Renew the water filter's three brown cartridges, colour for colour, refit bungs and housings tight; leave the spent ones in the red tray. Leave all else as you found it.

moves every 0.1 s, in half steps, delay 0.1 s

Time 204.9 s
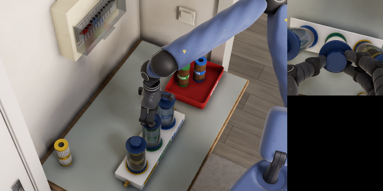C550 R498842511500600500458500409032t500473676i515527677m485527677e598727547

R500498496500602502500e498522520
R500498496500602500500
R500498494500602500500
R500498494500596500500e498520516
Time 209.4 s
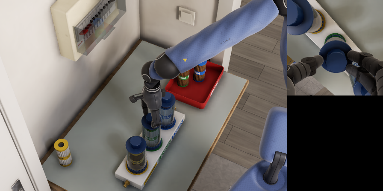C550 R498842509500600500476500597046t500465676i515534678m485534678e599701513

Rt500507500i500495500m500493500
Rt500510500m500490500
Rt500504500m500495500
Rt500504500i500495500m500501500
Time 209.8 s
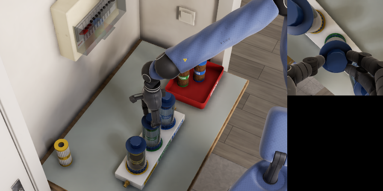C550 R499842509500600500476500597038t500470676i515531678m485529678e600701513

Rt500504499i500497499m500496499
Rt500517495i500488497m500486496
Rt500522492i500483495m500480494
Rm500482494
R500498498500518500500m500482494
R500498496500558500500t500520493m500483495
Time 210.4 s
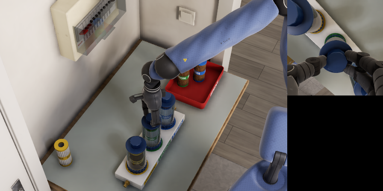C550 R499842509500600500478500597032t500473676i515528678m485528678e599701513

R498498496500592500500t500519493i500486495
R498498496500604500500t500521492i500484495m500482494e499522536
R498498496500604502500t500524490i500481494m500479493
R500498496500602502500t500525490e499522536
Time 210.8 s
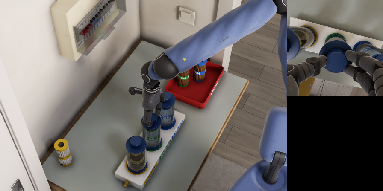C550 R498842509500600500540500592032t500473676i515528678m485528678e600704519

R500498496500602500500
R500498496498602500500e497524534
R500498496498600502500
R500498496500600502500
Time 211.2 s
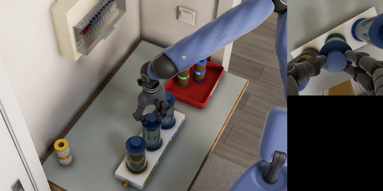C550 R498842510500600500591500541032t500473676i515528678m485527678e599709525

R500498496500600500500e495524530
R500498496500600500500
R500498496500600502500e499524530
R500498496500600502500
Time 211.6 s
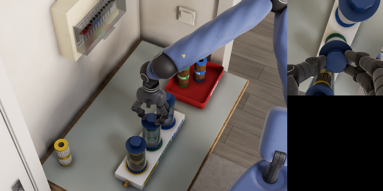C550 R498842510500600501595500470032t500473676i515527678m485527678e599713532

R500498496498600502500t500524490i500483494m500481494e499524530
R500498496498600500500
R500498496500600500500
R500498496500600502500e499526526
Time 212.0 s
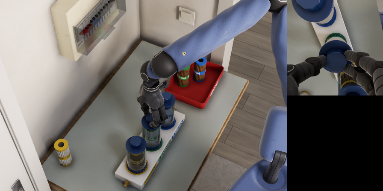C550 R498843510500600500551500414032t500472676i515527677m485527678e599718537

R502498496500600502500
R502498496500600502500t500526490i500483495m500481494e498524524
R500498496500600500500
R502498496500600500500e496524522
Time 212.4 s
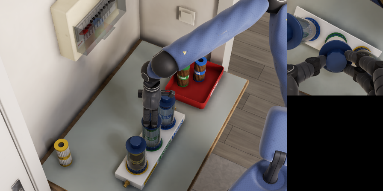C550 R498843511500600500482500402032t500473676i515527677m485527678e599723542

R500498496500590500500
R500498496500574500500e498518516
R500498496500558500500
R500498496500546500500t500524490
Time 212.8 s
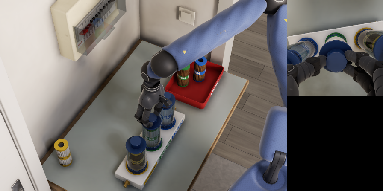C550 R498843511500600500429500429032t500473676i515527678m485527678e598727546

R500498496500536500500
R500498496500530502500e502506506
R498498496500522502500
R498498498500514500500i500485495
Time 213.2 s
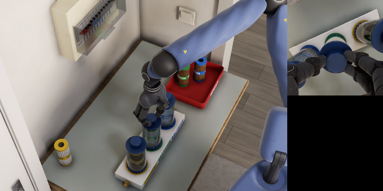C550 R499843510500600500416500446032t500473676i515526677m485528678e598729548

hold
hold
R496498500502502500500t500517494i500491497m500486496
Rt500505498i500497499m500496499
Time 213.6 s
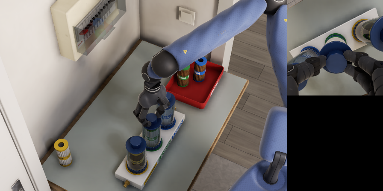C550 R499843510500600500414500448031t500473676i515525677m485528678e598729548

Rt500499500i500501500m500501500
R498494500500506500500t500498500i500502500m500502500
R498474500t500497500i500504500m500503500
R496454496500506500500t500496500i500505500m500504500
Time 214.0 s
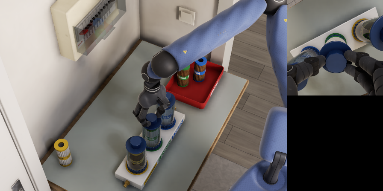C550 R499842510500600500414500450037t500470676i515528678m485530678e598728547

R485446472500514500500t500494500i500506500m500505500
R471454447500522500500t500496500i500505500m500503500e473480471
R454468419500526500500e445484463
R444482405502526500500e427492463
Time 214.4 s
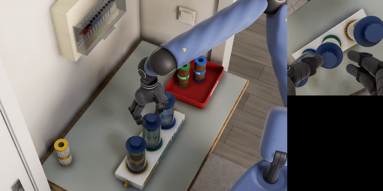C550 R495832504500600500408500460047t500464677i515534678m485534678e597724543

R442494401500526500500e421502466
R450504411500526500500e427508469
R467514439498526502500e448516487
R483522468498524502500
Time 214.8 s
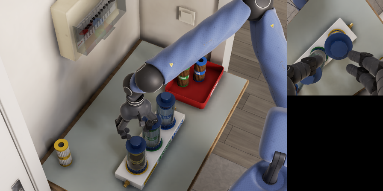C550 R483832485501600501402501478048t500464676i515535678m485534678e581723535

R496518490498516502500
R500506496500506500500
hold
hold
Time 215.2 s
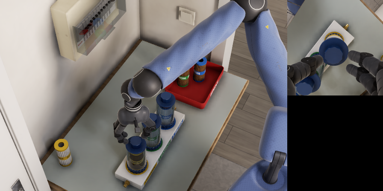C550 R482835483500600500401500488048t500464676i515535678m485534678e576726535

R506518496
R512536498
R510538500
R502526500
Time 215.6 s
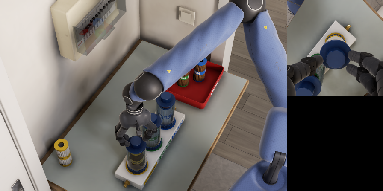C550 R484840483500600500401500488048t500464676i515535678m485534678e576728537

R500514496
hold
hold
hold
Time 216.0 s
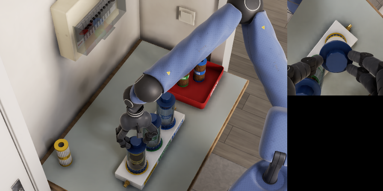C550 R484843483500600500401500488048t500464676i515535678m485534678e575730538

Rt500504500i500497500m500495500
Rt500510500i500489500
Rt500506500m500495500
Rt500505500i500496500m500495500
Rt500499500i500502500m500495500
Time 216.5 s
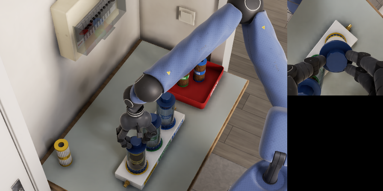C550 R484843483500600500401500488037t500471677i515529678m485530678e575730538

Rt500501500i500498500m500499500
Rt500513496i500488497m500491497
Rt500522492i500481494m500484494
Rt500522491i500481494m500483494
Rt500521492m500484495
R500498496500498500500t500520493
R498498498500488500500
R498496498500476500500
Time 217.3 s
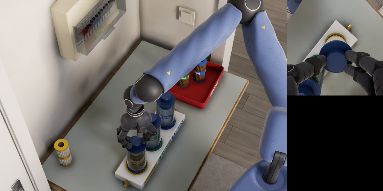C550 R484843483500600500401500486033t500473676i515528678m485527678e575730539

R498496498500458500500t500522492i500480494m500483495e504488490
R498496498502438500500t500525490i500478493m500481494
R496496498502418500500t500528489i500476492m500479493
R496496498500402500500t500527489i500477492m500480493e508478480
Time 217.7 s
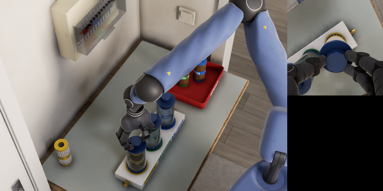C550 R484843483500600500411500453032t500472676i515528678m485527678e576728537

R496496498500398498500
R494496496502396500500i500478493e505474474
R494496496502396500500
R496496496502398500500t500526490i500479493m500482494e507474474
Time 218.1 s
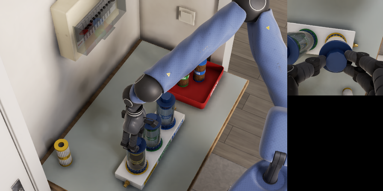C550 R483842483500600500466500406032t500472676i515527678m485527678e577723532

R496496494500398500500
R496496494500398500500e507474470
R496496494502398500500
R496496492502398500500e505472466
